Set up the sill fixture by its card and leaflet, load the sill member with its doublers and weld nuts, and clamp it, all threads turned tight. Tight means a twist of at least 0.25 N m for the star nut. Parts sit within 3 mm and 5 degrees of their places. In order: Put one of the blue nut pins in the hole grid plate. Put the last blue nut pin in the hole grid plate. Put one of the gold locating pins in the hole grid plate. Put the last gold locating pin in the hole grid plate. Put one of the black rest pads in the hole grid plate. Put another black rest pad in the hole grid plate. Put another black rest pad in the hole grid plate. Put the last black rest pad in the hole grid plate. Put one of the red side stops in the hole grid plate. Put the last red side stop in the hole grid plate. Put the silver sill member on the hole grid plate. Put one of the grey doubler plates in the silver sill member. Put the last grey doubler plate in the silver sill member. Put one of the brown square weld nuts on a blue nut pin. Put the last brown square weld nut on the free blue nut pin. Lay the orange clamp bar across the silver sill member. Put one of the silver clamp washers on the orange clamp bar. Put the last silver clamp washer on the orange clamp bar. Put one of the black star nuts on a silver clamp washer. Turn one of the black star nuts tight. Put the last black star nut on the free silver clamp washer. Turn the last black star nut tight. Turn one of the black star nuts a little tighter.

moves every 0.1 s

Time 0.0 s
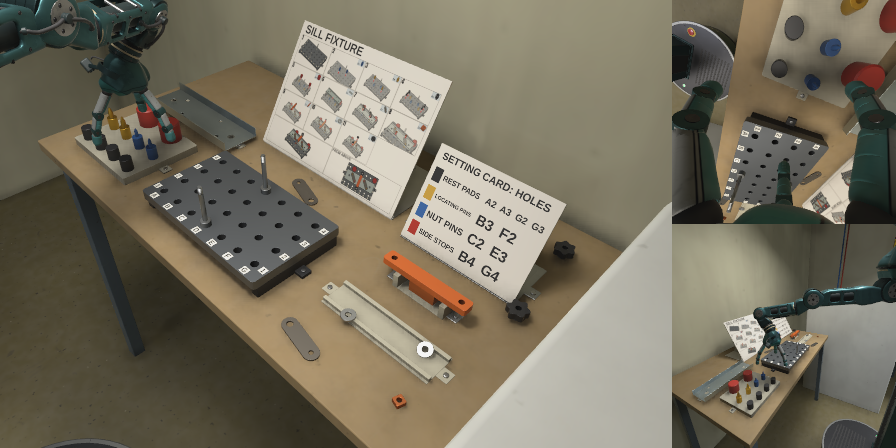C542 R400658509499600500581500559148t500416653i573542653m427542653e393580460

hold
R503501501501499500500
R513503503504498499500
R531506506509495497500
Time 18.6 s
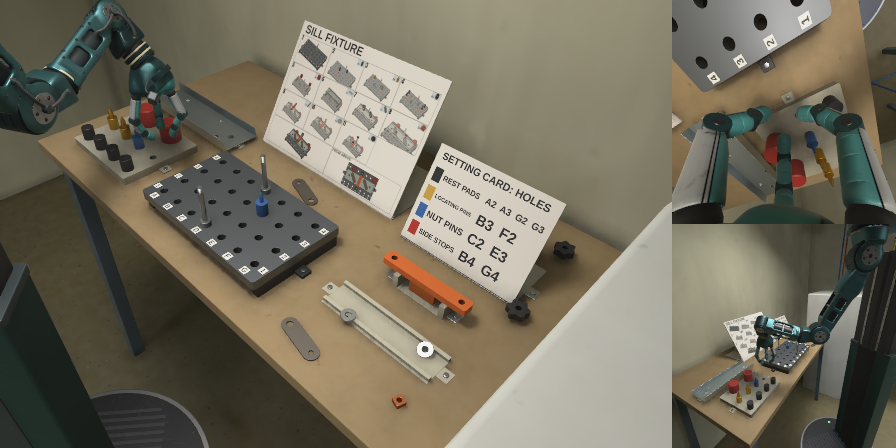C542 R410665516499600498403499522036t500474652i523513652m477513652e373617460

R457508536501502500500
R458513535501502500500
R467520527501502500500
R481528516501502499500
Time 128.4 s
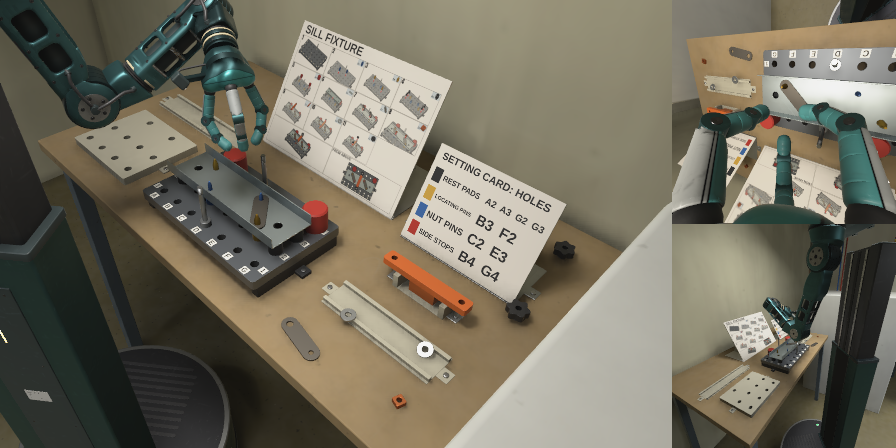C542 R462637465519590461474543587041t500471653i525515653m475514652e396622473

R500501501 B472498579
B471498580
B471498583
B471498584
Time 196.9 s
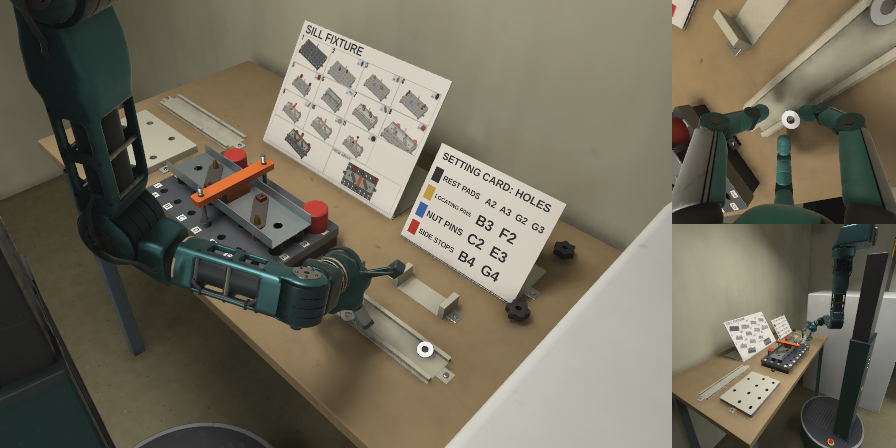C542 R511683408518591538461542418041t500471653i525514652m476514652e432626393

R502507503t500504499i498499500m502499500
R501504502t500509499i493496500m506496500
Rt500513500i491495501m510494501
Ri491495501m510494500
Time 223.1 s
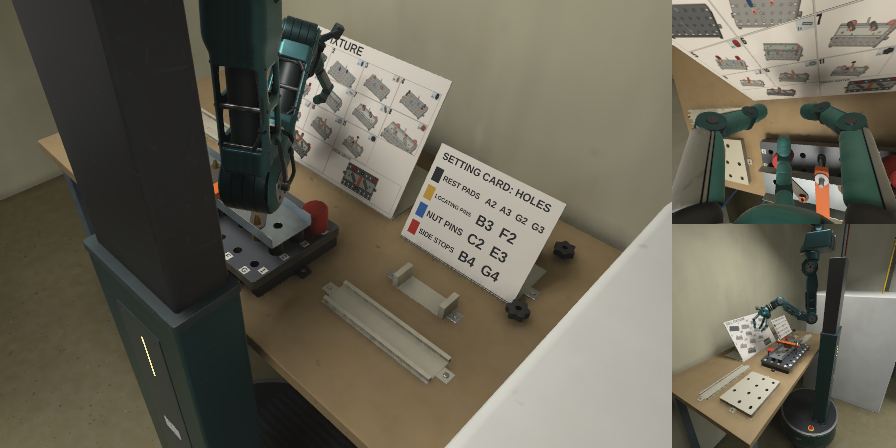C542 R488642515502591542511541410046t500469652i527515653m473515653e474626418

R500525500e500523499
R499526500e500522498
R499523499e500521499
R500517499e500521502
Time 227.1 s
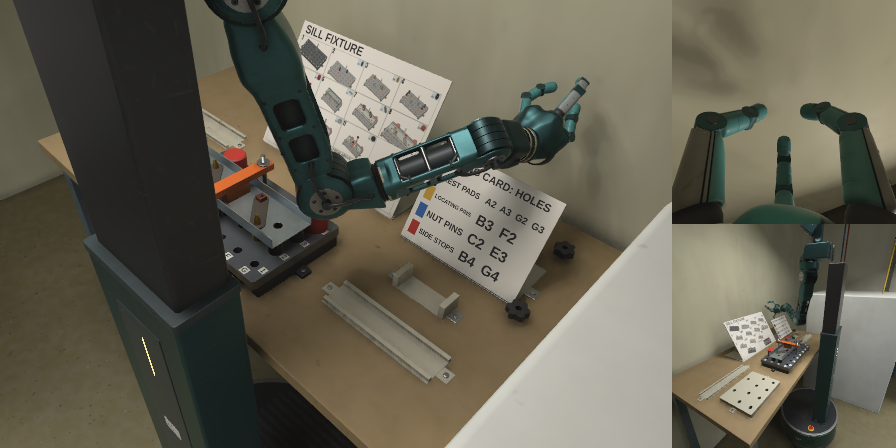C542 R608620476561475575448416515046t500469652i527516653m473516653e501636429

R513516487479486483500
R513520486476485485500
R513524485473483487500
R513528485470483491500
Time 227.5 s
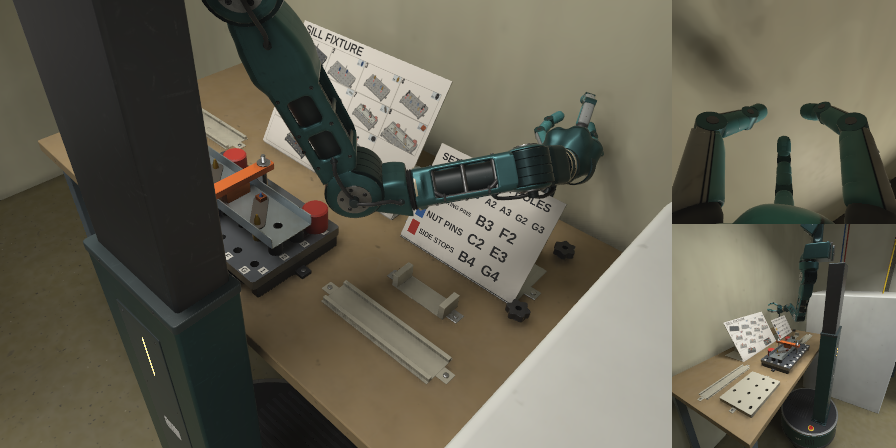C542 R613630471536494593424441526046t500469652i527516653m473516653e514631425

R513532485469485494500
R510534485467488498500
R507534485465490501500
R505532486465492502500
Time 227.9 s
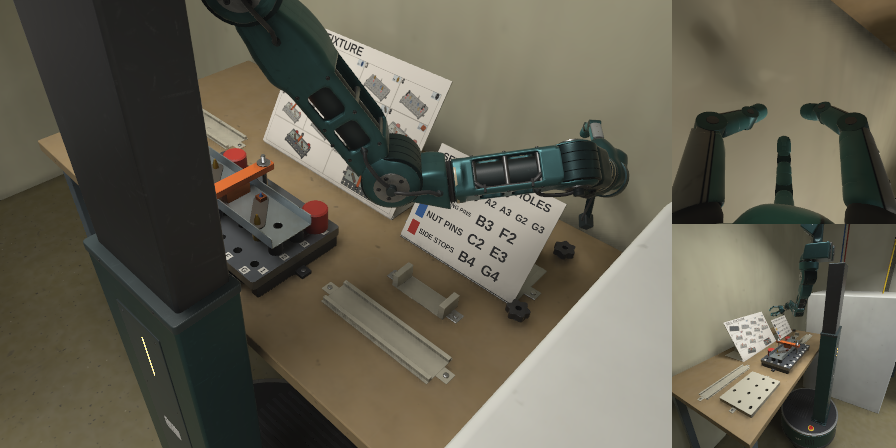C542 R617644464519536591416458534046t500469652i527516653m473516653e526623423

R503531486465493503500
R502531486465494503500
R502531485465493503500
R500532485465493503500
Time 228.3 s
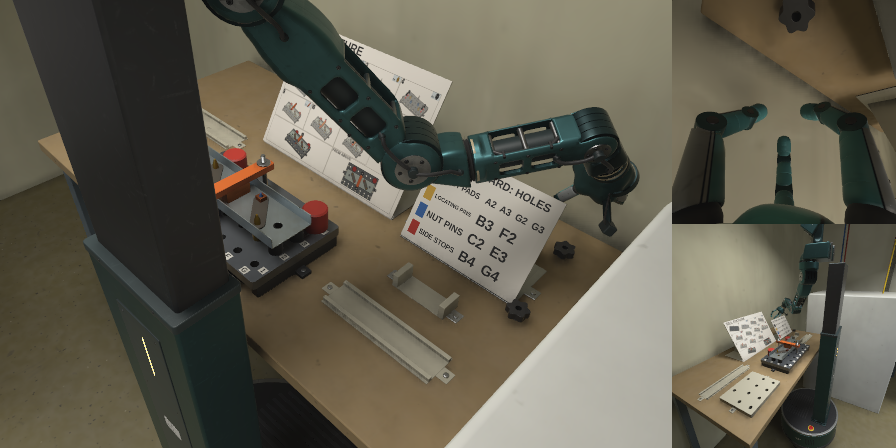C542 R618659457508576564413473542046t500469652i527516653m473516653e533618428

R499532485465493502500
R497533485465493501500
R497531486466494501500
R497528490471494500500
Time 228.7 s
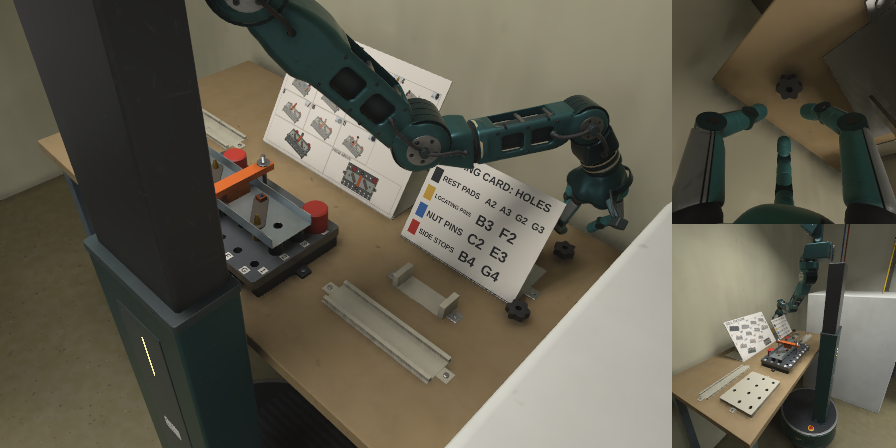C542 R617673450501598521410492542046t500469652i527516653m473516653e535616436

R497523494478495500500
R498513497488497500500
hold
R500501499
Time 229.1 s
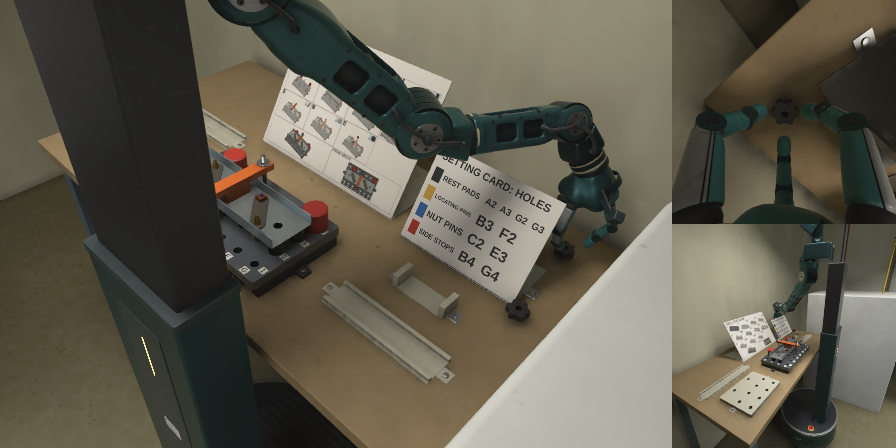C542 R616679447500600500408500538046t500469652i527516653m473516653e536614440

hold
R500502500
R500507501
R499512502
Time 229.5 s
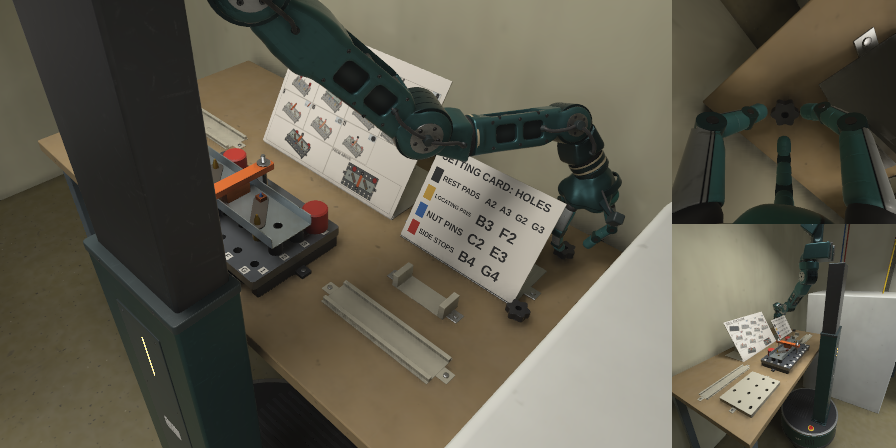C542 R616679447500600500408500538046t500469652i527516653m473516653e536614440

R499515501
R500514500
R500512500
R500510500
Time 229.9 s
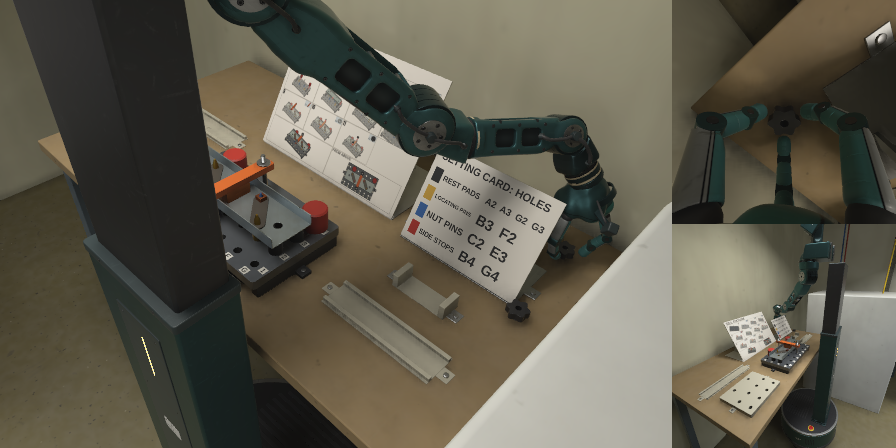C542 R616686448500600500408500538046t500469652i527516653m473516653e537613441

R500506500
hold
hold
Rt500502500i497498500m503498500
Rt500505500i495497500m505497500
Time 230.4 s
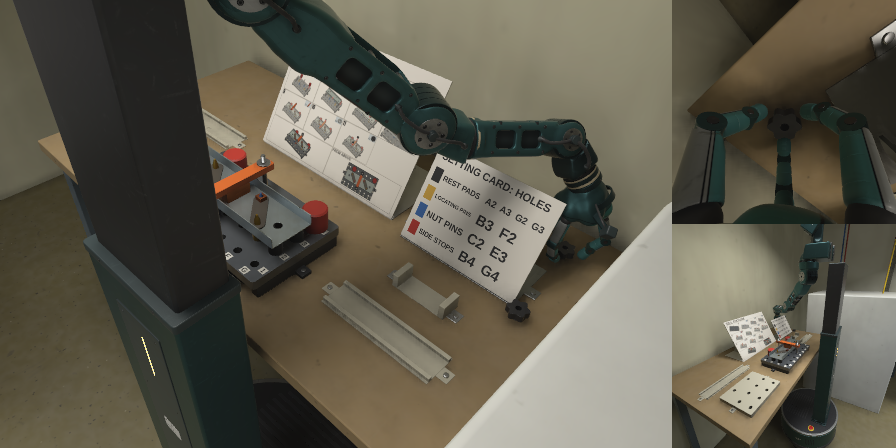C542 R616687448500600500408500538044t500469652i526515653m474515653e537613441

hold
Rt500505500i495497500m505497500
Rt500505500i495497500m505497500
Ri495497500m505497500
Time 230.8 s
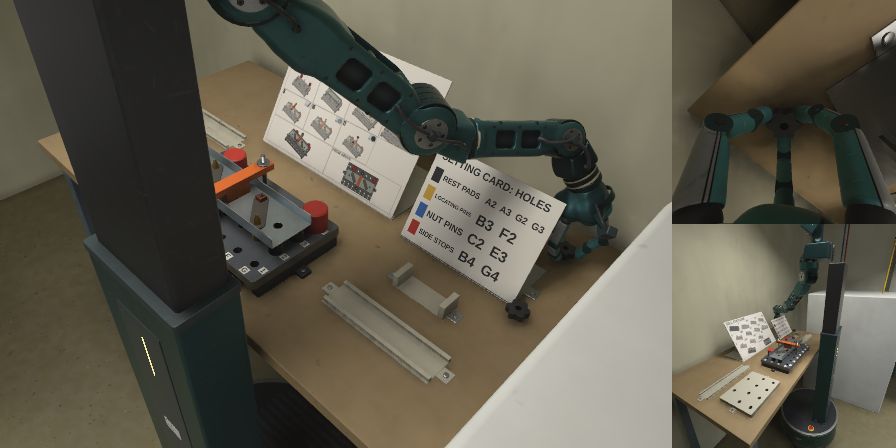C542 R616687448500600500408500538031t500476652i520512653m480512653e537613441

Rt500504500i495497499m505497499
Rt500502499i495497498m505497498
R500501500t500508497i488493494m512493494
Rt500513494i482489490m518489490
Rt500515493i480488488m520488488
Ri481489489m519489489
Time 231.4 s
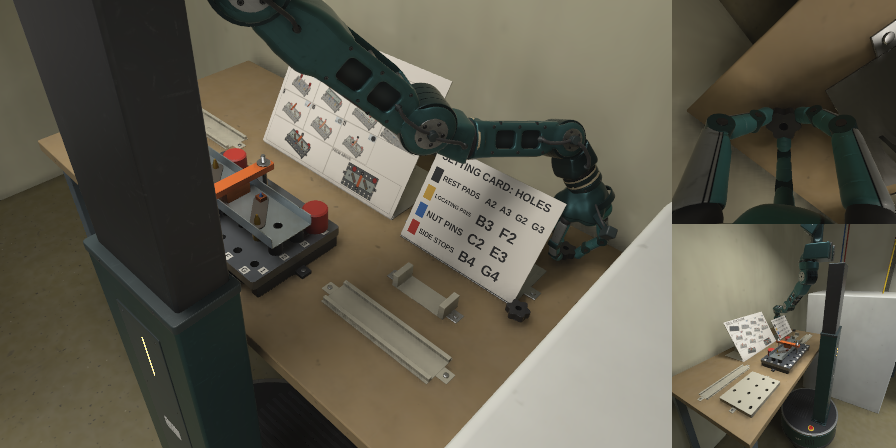C542 R616687448500600500408500538027t500478652i519511652m481511652e537613441

hold
hold
R500492501
R499482502499499500500
R494472507499498500500
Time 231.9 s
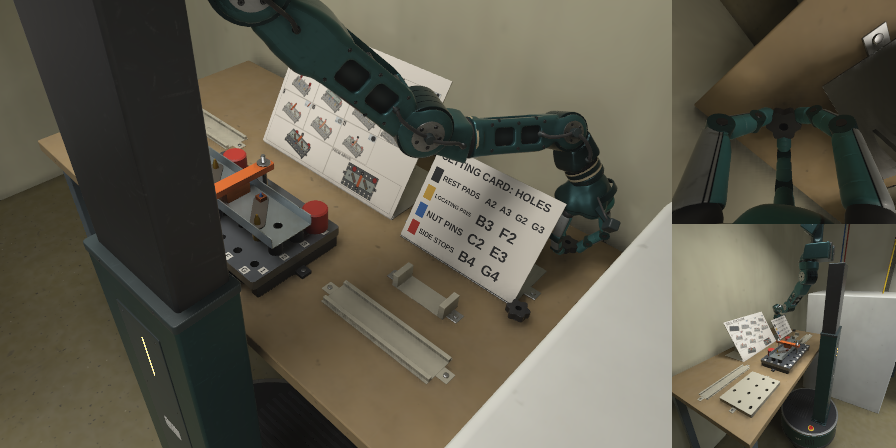C542 R616682448500600500407500537027t500478652i519511652m481511652e536614441

R489465513500497501500
R485459518500496501500
R483455521499496501500
R481454521499496502500
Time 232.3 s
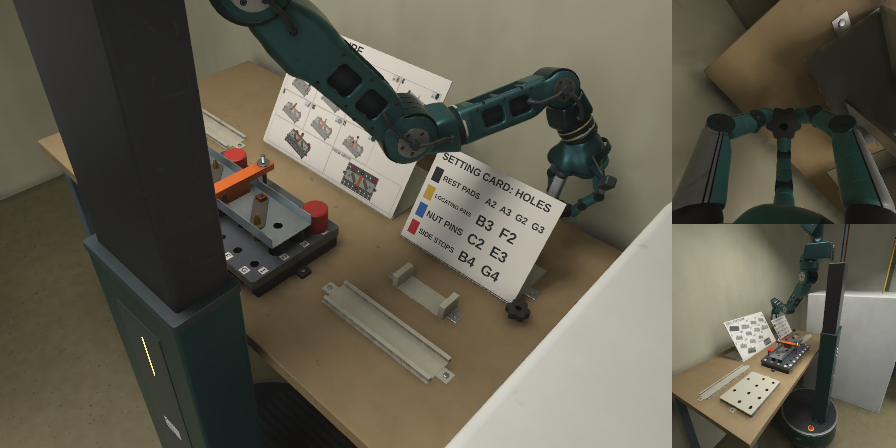C542 R611667454500600499406500533027t500478652i519511652m481511652e531618443

R478456519499495502500
R471459514500495502500
R464463508500495502500
R459466505500495502500
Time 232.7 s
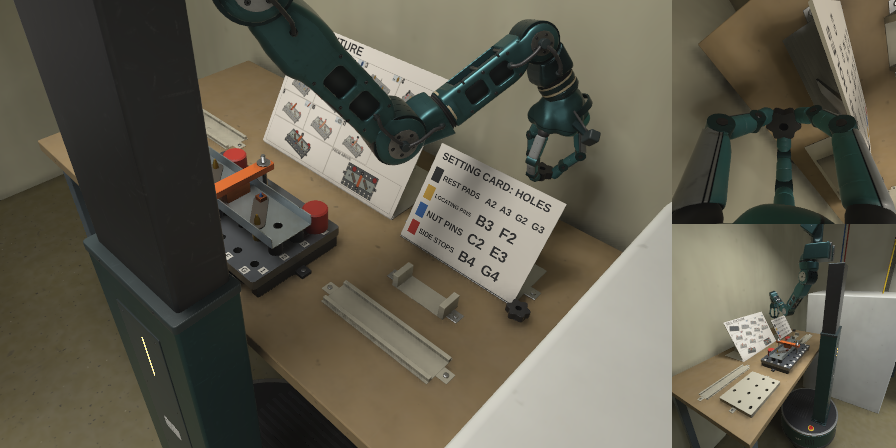C542 R597648461499600499403499525027t500478652i519511652m481511652e527621446

R457467504500494501500
R456471504501493501500
R456475503501493500500
R461481503501493500500
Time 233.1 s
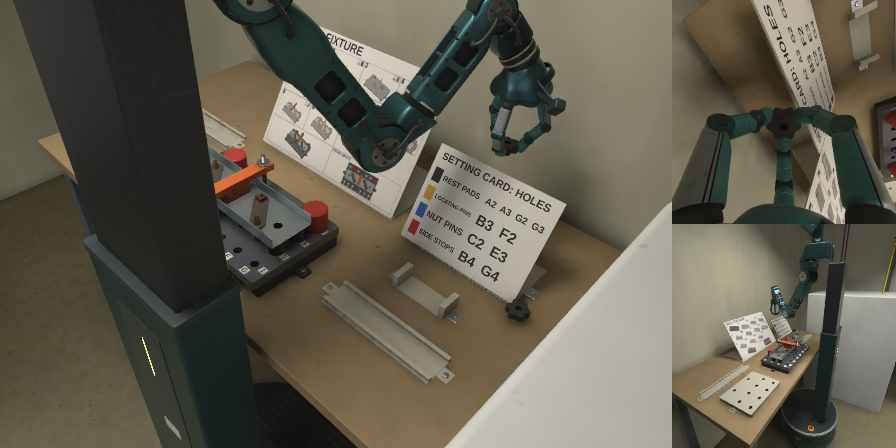C542 R579636462500600500401500516027t500478652i519511652m481511652e520625446

R470487502500495500500
R483494501500497500500
hold
R500500500
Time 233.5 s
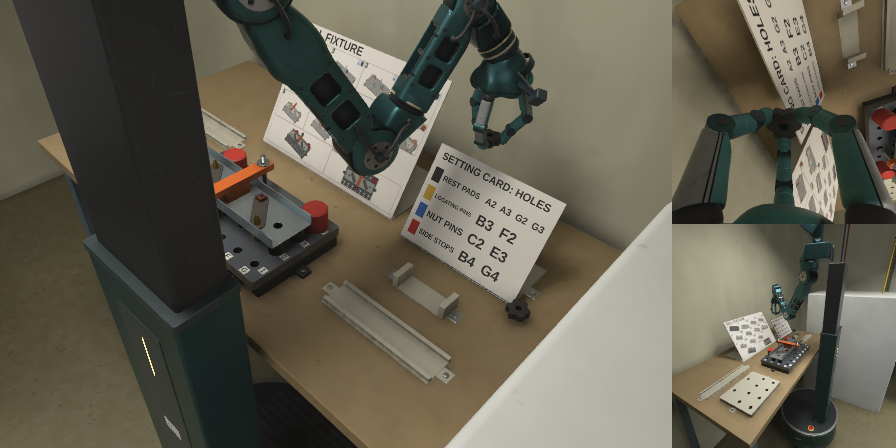C542 R572633462501600500401501512027t500478652i519511652m481511652e517627447

R501500500500500501500
B499500501
B493500508
B482500521
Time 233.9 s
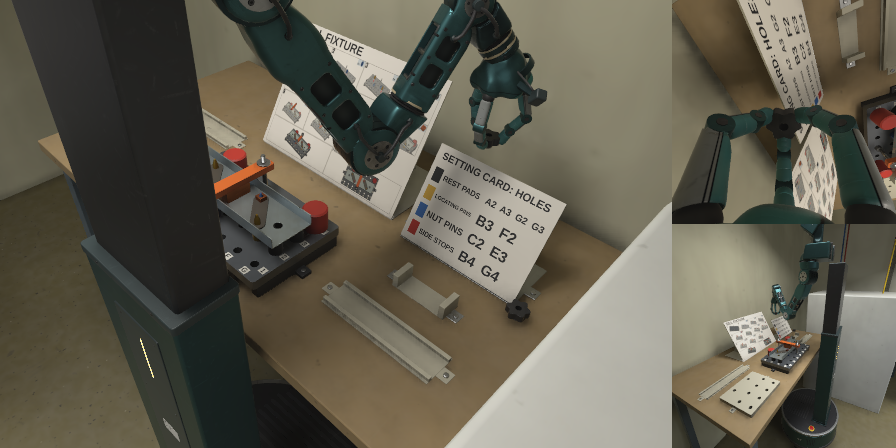C542 R571634463500600500401500510027t500478652i519511652m481511652e516627446

B469499536
R496498498 B458498551
B448497562
R497499499 B440496569
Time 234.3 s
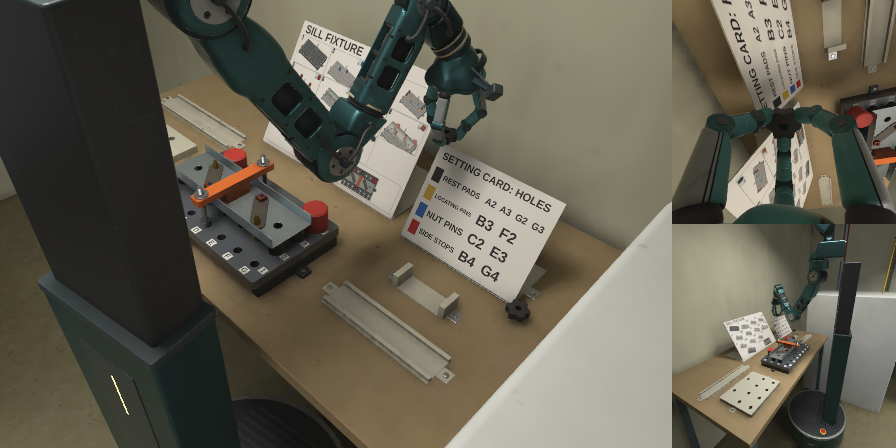C542 R550633465500600500400500495027t500478652i519511652m481511652e501627441

B435496574
B434495575
B436496574
B441496568
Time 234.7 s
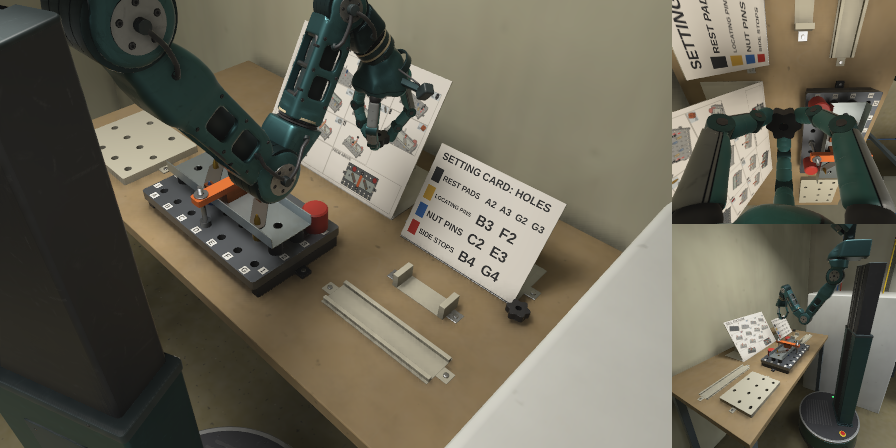C542 R523633462500600500403500476027t500478652i519511652m481511652e477627427

B448497560
B457498550
B468498536
R503501502 B481499521
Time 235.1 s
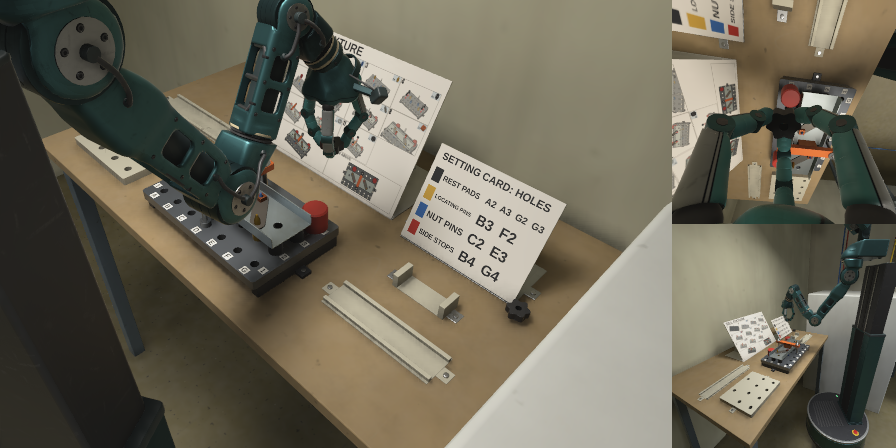C542 R502633455500600500408501461027t500478652i519511652m481511652e463627415

B493499504
R503502503 B500499490
B502499479
B501499468
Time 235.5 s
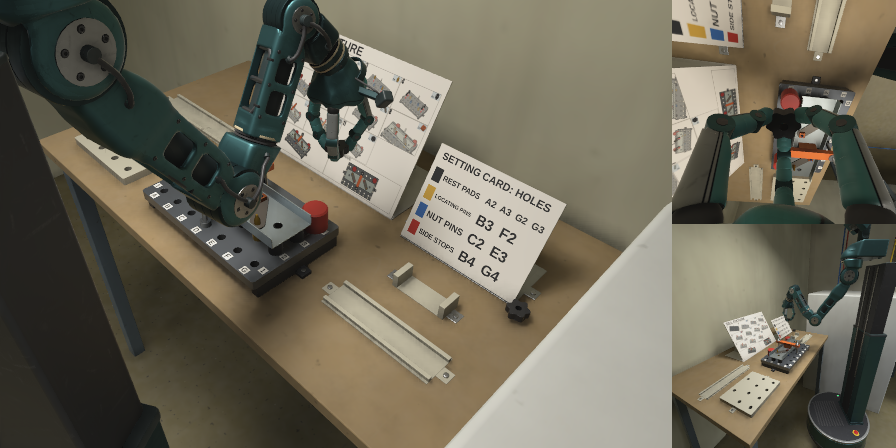C542 R505633454500600500407500463027t500478652i519511652m481511652e463627413

R500500498 B501499457
R500499496 B501499446
B501499437
B501499429
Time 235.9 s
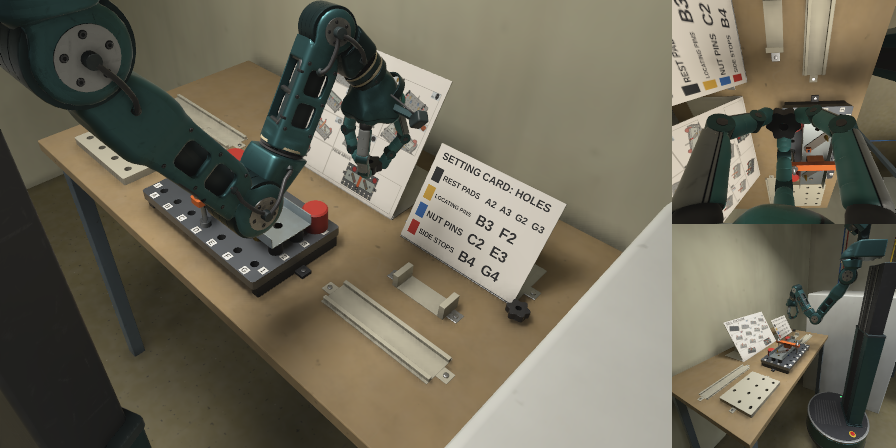C542 R521633439500600500402500480027t500478652i519511652m481511652e472627408

R501501501 B502499424
B502499421
B501499420
B501499420
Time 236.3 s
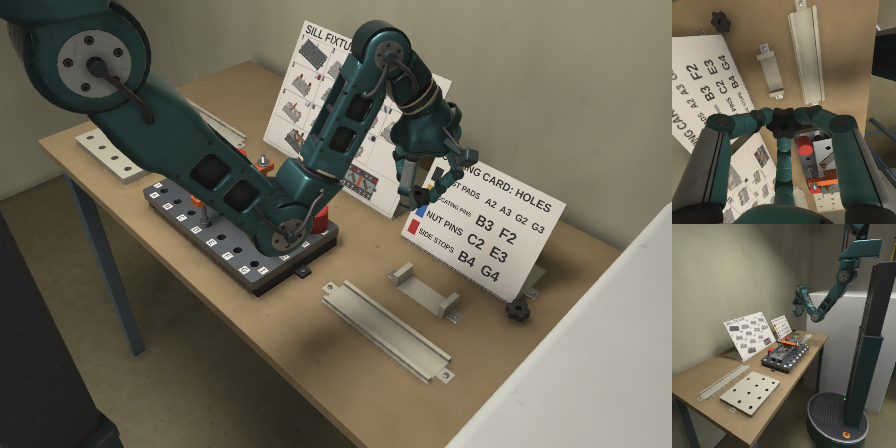C542 R538633417500600500400500503027t500478652i519511652m481511652e482627398

B501499422
B501499427
B501499434
B501499441
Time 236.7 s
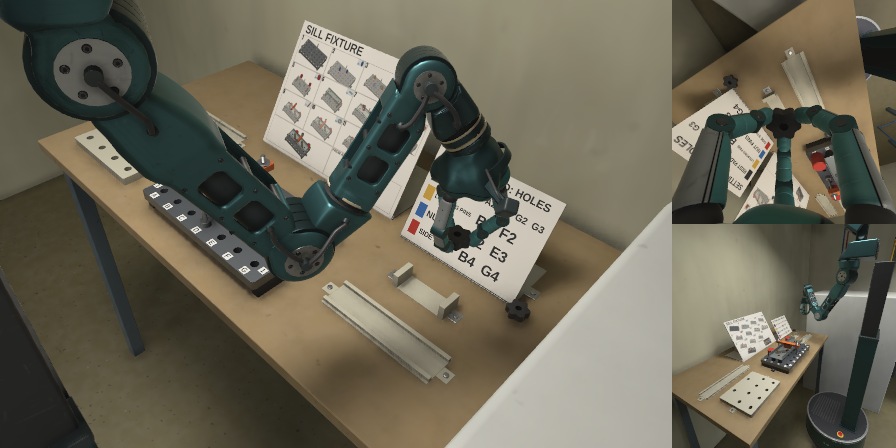C542 R548633395500600500403500524027t500478652i519511652m481511652e490627387

B500499451
B500499461
R499500501 B500499473
B500499485
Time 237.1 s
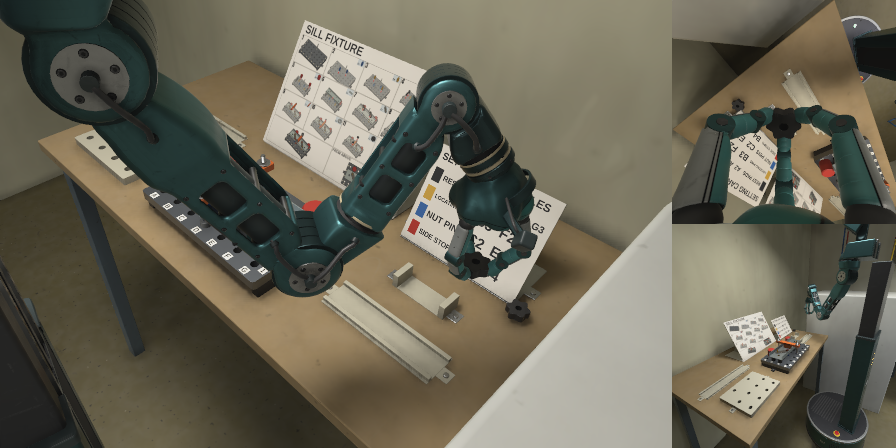C542 R551633383500600500406500533027t500478652i519511652m481511652e494627380

hold
hold
hold
hold
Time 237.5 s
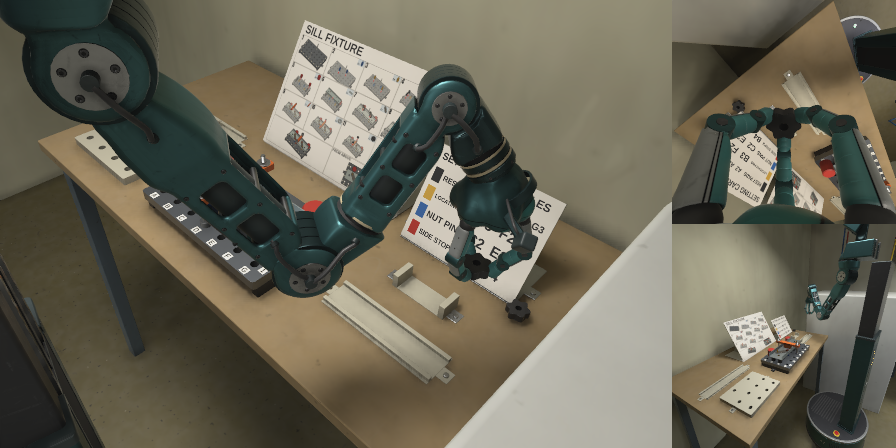C542 R551633382500600500406500534027t500478652i519511652m481511652e494627380

hold
R509511507500497500500t500511496i485492493m515492493 B500500500
R518523514500495500500t500504499i495497498m505497498
R526533521500492501500t500499500i501500500m499500500
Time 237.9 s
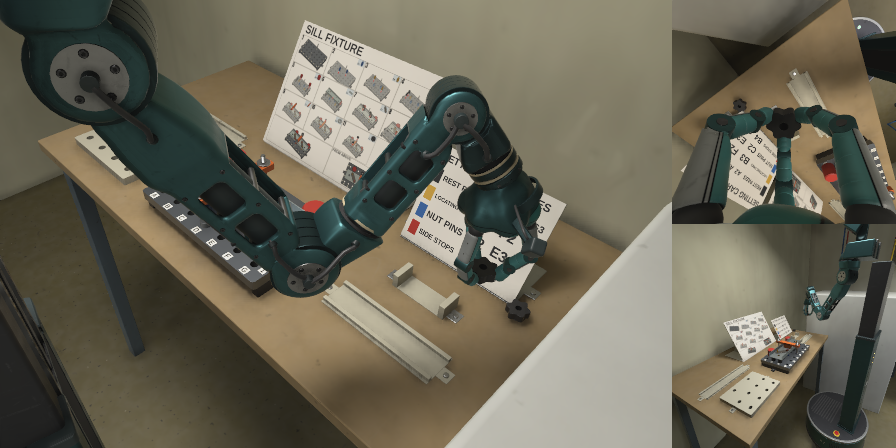C542 R555638385500600500405500530028t500478652i519511652m481511652e493627380

R530538524500491501500t500499500
R532541526500490500500t500498500i501501500m499501500
R533542526500490499500t500498499i502501499m498501499
R532541526500490499500t500494499i506503499m494503499
